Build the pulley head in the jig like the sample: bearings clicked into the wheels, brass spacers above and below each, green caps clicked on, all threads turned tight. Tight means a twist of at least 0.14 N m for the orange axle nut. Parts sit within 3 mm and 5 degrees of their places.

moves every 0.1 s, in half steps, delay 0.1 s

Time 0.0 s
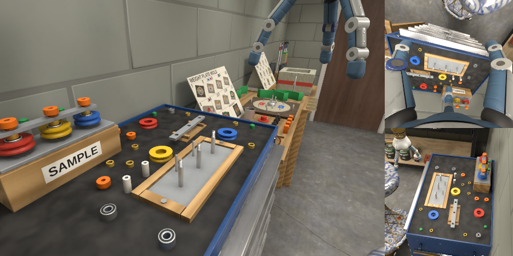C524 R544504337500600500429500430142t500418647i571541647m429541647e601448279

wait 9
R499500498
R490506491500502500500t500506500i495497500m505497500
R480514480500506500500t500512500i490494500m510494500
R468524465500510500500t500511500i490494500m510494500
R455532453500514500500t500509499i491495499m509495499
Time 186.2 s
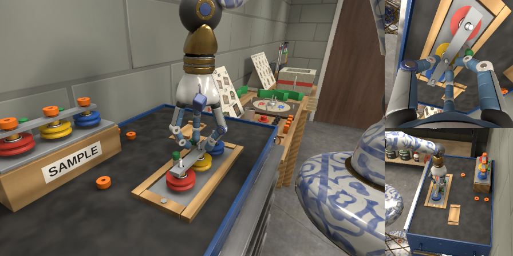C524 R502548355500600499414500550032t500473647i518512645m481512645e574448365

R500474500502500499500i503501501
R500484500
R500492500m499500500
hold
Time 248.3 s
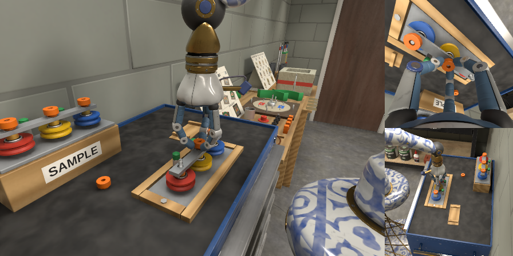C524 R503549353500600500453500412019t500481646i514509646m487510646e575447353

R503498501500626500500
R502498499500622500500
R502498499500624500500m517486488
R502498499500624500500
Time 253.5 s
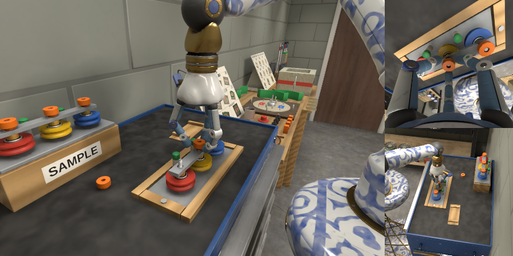C524 R504549353501600500600499507033t500475646i521512647m479512647e578466380

hold
R500500500500506500500t500502501i497499500m503498500
R500500500500512500500t500504501i495497500m505497500
R500500500500518500500t500505500i495497500
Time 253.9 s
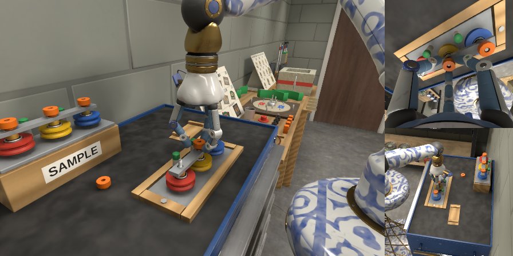C524 R504549353501600500600499505031t500476647i520512647m480511647e577466380

R502500499500530500500t500506500i495497500m505497500
R500500500500564500500t500506500i499500500m505497500
R500500500500600500500t500502499i497499499m502499499
R500500500500618500500t500507496i489495495m509494495
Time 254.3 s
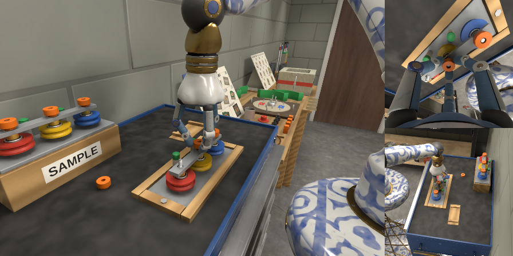C524 R504549353501600500596499471023t500481648i518509648m484510648e578462377

R502500499500624500500t500513493i481490490m516489490
R500498500500624500500t500517491i478488487m519486487
R501498502500622500500e493466443
R501498502500622500500i480489488
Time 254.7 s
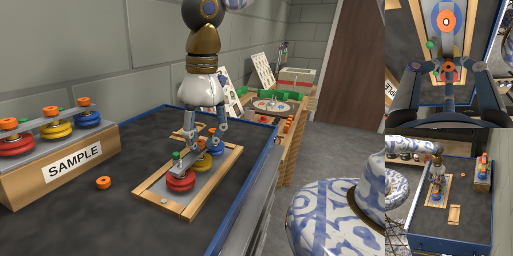C524 R504549353501600500538500407019t500481646i515509647m486510646e577453364

R501498502500624500500t500516492
R500498500500624500500i481488488
R501498502500622500500
R503498501500624500500e492488462
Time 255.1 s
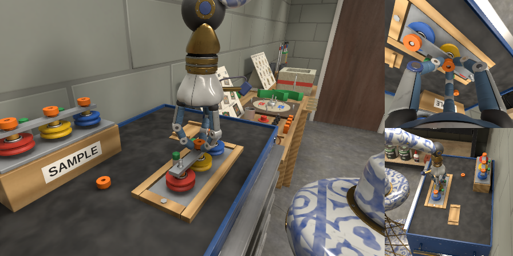C524 R503549353500600500452500412019t500482646i515509647m486510646e575447352

R503498501500624500500
R503498501500624500500
R502498499499624498500
R503498501499622498500m517485488
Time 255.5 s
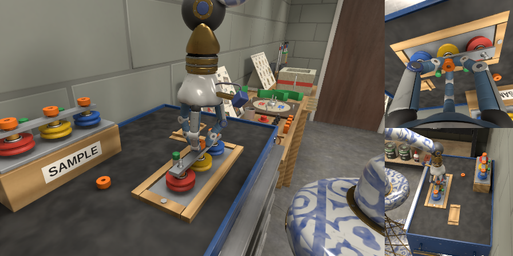C524 R503549353500600500401500483019t500482646i515509647m486510646e573445345

R503498501500622500500
R502498499500624500500
R502498499500624500500
R502498499500624500500e498498490
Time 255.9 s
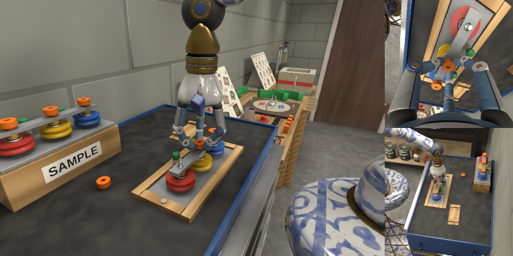C524 R503549354500600500425500566019t500482646i515509647m486510646e572444340

R504498499500624500500
R502498499500624500500
R501498497500622500500
R501498497500624500500
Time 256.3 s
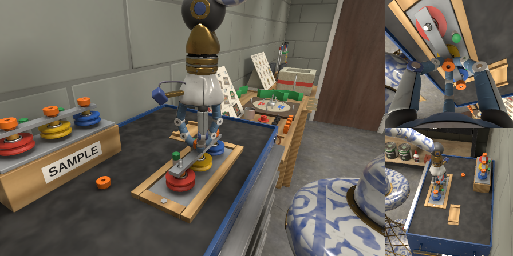C524 R503549354500600500504500600019t500482646i515509647m486509646e571443338

R501498497500624500500
R501498497500624500500i481488488m517484488
R499498498500616500500
R500498500500574500500
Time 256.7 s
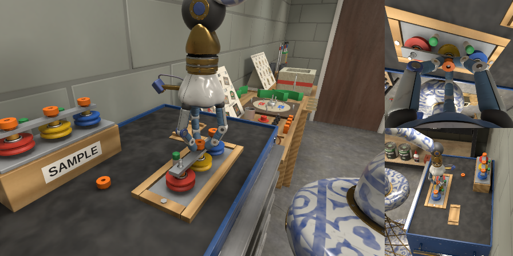C524 R504549353500600500580500560019t500481646i515509647m486509646e570443335

R500498500500528500500
hold
Rt500511495i487491492m511488492
Rt500508497i490493495m509491495
R499498498500494500500t500503499i497498499m503497499
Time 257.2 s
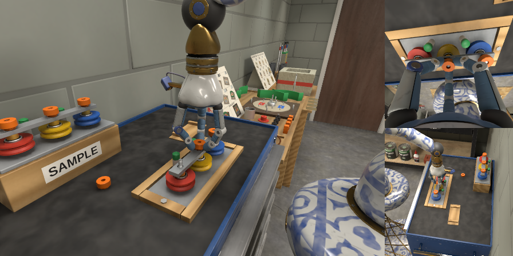C524 R504549353500600500591500541020t500481646i515509646m485509646e570443334

R499498498500488500500t500500499i500501500m500501500
R499498498500482500500t500499500i501500500m499501500
R500498500500472500500t500498499i501500499m499501499
R500500500500436500500t500498500i502500499m498501499
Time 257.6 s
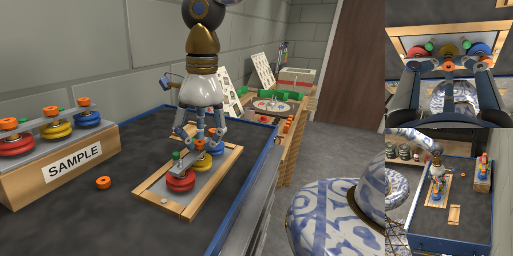C524 R503549353500600500588500548023t500480646i517511647m484510647e570443334

R500500500500400500500t500496500i503501499m497501500e505502513
R500500500500382500500t500497500m497501500
R500500500500376500500t500499500i503501500m497501500
R500500500500374500500i502501500
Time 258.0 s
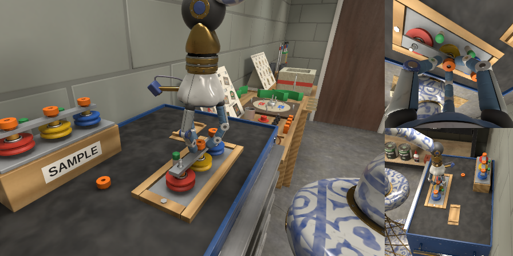C524 R503549353500600500544500590029t500476646i519511646m481511646e571443336

R500500500499376498500
R500500500499378498500t500499500
R500500500500376500500t500499500m499500500
R500498500500378500500e507502519
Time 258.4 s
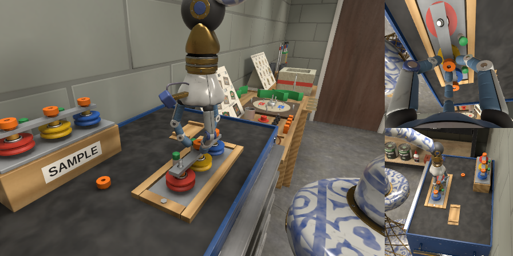C524 R503549353500600500457500590032t500476646i521512646m480512646e571444338

R500498500500376500500
R501500502500376500500
R500500500500376500500
R500500500500378500500
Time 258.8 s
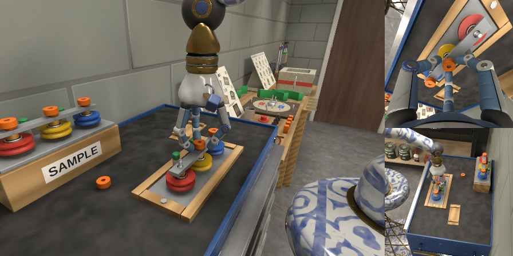C524 R503549354500600500403500523033t500475646i521512646m479512646e573444342

R500500500500376500500e508508531
R500500500500376500500
R500500500500378500500
R499500498502378499500
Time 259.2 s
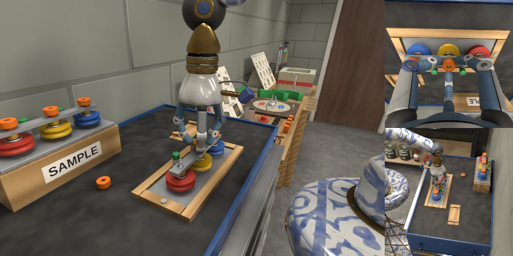C524 R503549354500600500421500439033t500475646i521512646m479512646e574446348

R500500500502376499500e509518548
R502500499500376500500
R501500502500376500500
R500500500500378500500
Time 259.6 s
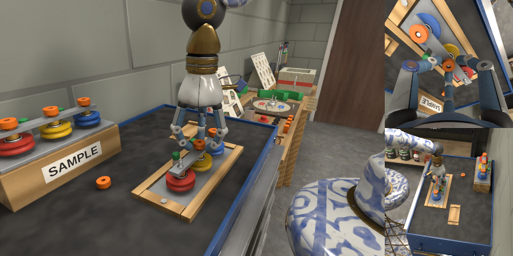C524 R504549353500600500498500400033t500475646i521512646m479512646e576449357

R500498500500376500500
R500498500500376500500
R500500500500376500500
R500502500502376499500
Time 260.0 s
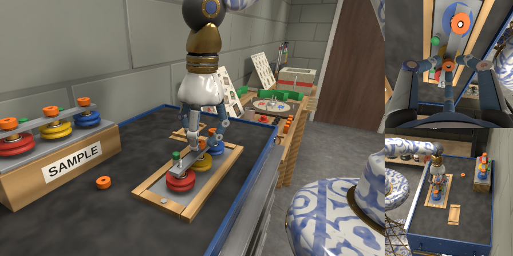C524 R504549354500600500576500435033t500475646i521512646m479512646e578456369

R500500500502386499500e498552556
R500500500500428500500
R500500500500472500500
hold
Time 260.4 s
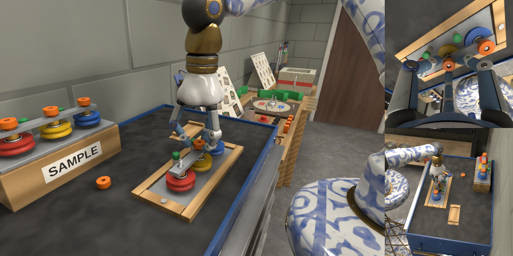C524 R504549354501600500600499505033t500475646i521512646m479512646e578466380

hold
R500500500500508500500t500502500i498499500m502499500
R500500500500514500500t500504500i496498500m504498500
R500500500500518500500t500504500
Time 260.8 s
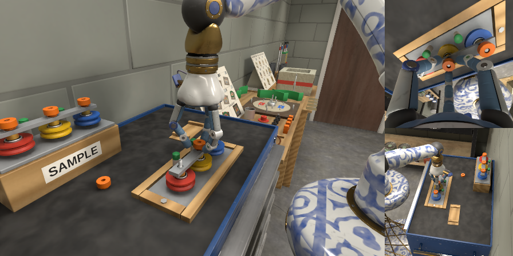C524 R504549353501600501600499506032t500476646i521512646m479512646e578466380

R500500500500528500500t500504500i496498500m504498500
R500500500498564501500t500504500i496498500m504498500
R502500499498600501500t500499500i496498500m504498500
R502498499500620500500t500501499i498499499m501499499
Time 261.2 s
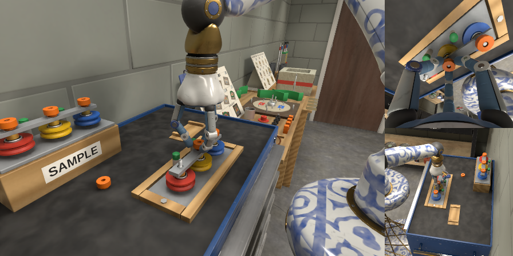C524 R504549354501600500598499481024t500480647i517510647m483510647e578462377

R500498500499622498500t500507497i492495495m508494495
R498500501500624500500t500515494i486492492m514489491
R498500501500626500500t500517492i482490489m519486488
R500498500500624500500i483489490
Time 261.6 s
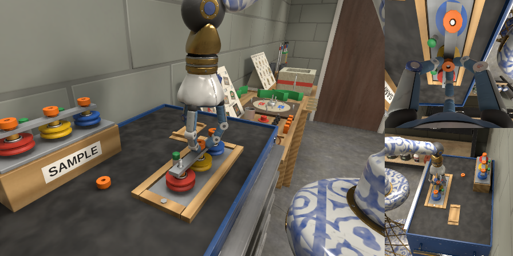C524 R504549353501600500548500412020t500481646i515509646m485511646e577453364

R501498502500622500500m517486489
R501498502500622500500m517485489
R501498502500622500500e492484460
R501498502500624500500
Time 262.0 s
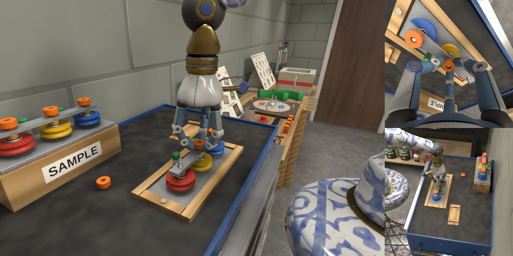C524 R503549353500600500462500408019t500481646i514509645m486511646e575447352

R503498501500624500500
R503498501499624498500m516484489
R503498501499624498500
R503498501500624500500
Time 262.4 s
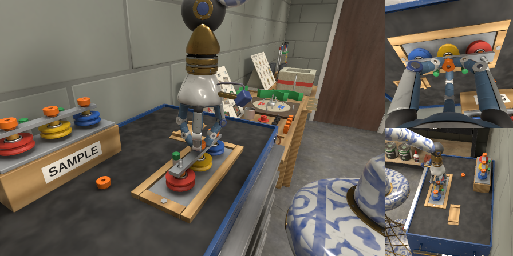C524 R503549353500600500404500472019t500481646i514509646m485510646e573445345

R503498501500622500500
R503498501500622500500
R502498499499622498500e498498490
R504498499499624498500i484489490m516484488
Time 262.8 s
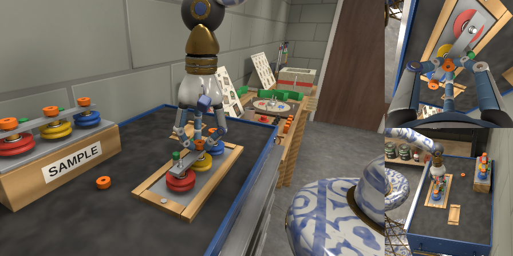C524 R503549354500600500418500557019t500481646i514509646m486510646e572444340

R504498499500624500500
R504498499500622500500
R503498497500622500500
R501498497500624500500m515483488
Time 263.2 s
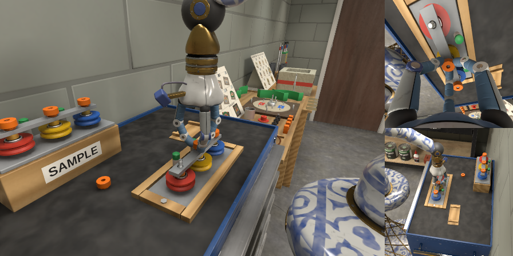C524 R503549354500600500492500600019t500481646i514509646m485510646e571444337

R501498497500624500500
R501498497499622498500
R501498497499616498500
R499498498500574500500t500516492i485488491
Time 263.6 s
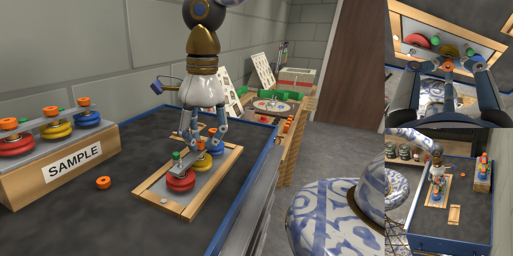C524 R503549354500600500573500568019t500481646i514509645m485509646e570443335

R499498498500528500500
hold
hold
R499498496500492500500t500512495i490491494m513489492
